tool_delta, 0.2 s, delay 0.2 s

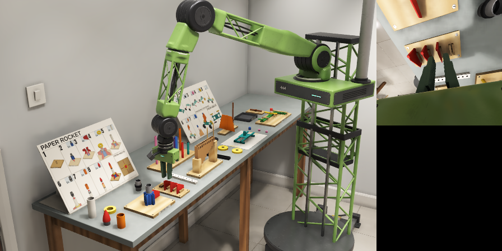R -113 816 1710, 0 100 0, -84 0 55, 19. Base. Camera 874, -1 32 95, 100 3 0

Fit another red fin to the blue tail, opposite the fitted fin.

R500500537500500500491 B500500500
